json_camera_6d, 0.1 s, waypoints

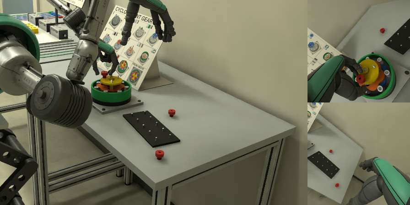R -25 -161 970, -7 91 41, 80 -20 57, 96, tips 15 -12 123, 21 106 124, 4 106 125, -13 107 122, -28 104 102. L -187 -116 1449, -7 91 41, -96 5 -29, 33, tips 15 -23 124, 24 -70 126, 6 -71 125, -10 -41 66, -22 -39 60. Base. Camera 1469, 7 -91 -41
{"right": {"position": [-0.025, -0.161, 0.970], "rotation": [-0.595, -0.369, 0.714, 0.801, -0.196, 0.566], "gripper": 0.096, "thumb": [0.015, -0.012, 0.123], "index": [0.021, 0.106, 0.124], "middle": [0.004, 0.106, 0.125], "ring": [-0.013, 0.107, 0.122], "little": [-0.028, 0.104, 0.102]}, "left": {"position": [-0.187, -0.116, 1.449], "rotation": [0.285, 0.409, -0.867, -0.956, 0.053, -0.289], "gripper": 0.033, "thumb": [0.015, -0.023, 0.124], "index": [0.024, -0.070, 0.126], "middle": [0.006, -0.071, 0.125], "ring": [-0.010, -0.041, 0.066], "little": [-0.022, -0.039, 0.060]}, "base": [0.000, 0.000, 0.000]}

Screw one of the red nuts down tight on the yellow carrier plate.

{"right": {"position": [-0.024, -0.161, 0.969], "rotation": [-0.595, -0.370, 0.714, 0.801, -0.197, 0.565], "gripper": 0.096, "thumb": [0.015, -0.012, 0.123], "index": [0.021, 0.106, 0.124], "middle": [0.004, 0.106, 0.125], "ring": [-0.013, 0.107, 0.122], "little": [-0.028, 0.104, 0.102]}, "left": {"position": [-0.185, -0.117, 1.448], "rotation": [0.858, 0.260, -0.442, -0.509, 0.325, -0.797], "gripper": 0.032, "thumb": [0.016, -0.023, 0.124], "index": [0.024, -0.070, 0.126], "middle": [0.006, -0.070, 0.125], "ring": [-0.010, -0.041, 0.065], "little": [-0.021, -0.038, 0.059]}, "base": [0.000, 0.000, 0.000]}
